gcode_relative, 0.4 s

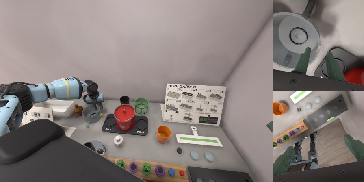R 348 -257 1245, 0 0 -100, 0 -100 0, 110. L 460 499 878, 0 -1 -100, 57 -82 1, 34. Base. Head 23 38. Camera 131 34 1425, 72 31 -62, 40 -92 0

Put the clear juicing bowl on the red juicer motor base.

T2 G91 G1 X0.4 Y-0.2 Z-27.1
